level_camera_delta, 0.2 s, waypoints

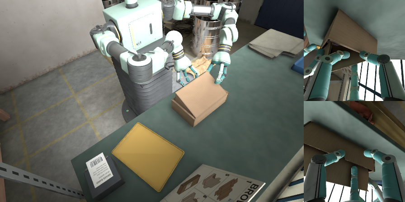R 144 643 622, 35 86 -36, 78 -6 62, 54, tips 0 -35 147, 31 18 146, -29 17 147. L 273 625 598, -30 68 -67, 85 51 14, 32, tips 0 23 147, 19 -11 146, -23 -13 147. Base. Camera 1503, -8 78 61, 100 10 0

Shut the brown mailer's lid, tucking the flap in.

R500496501502500501505t500500500i500500500m491502501 L498505501503502499486t500502499i503496500m509504496 B500500500
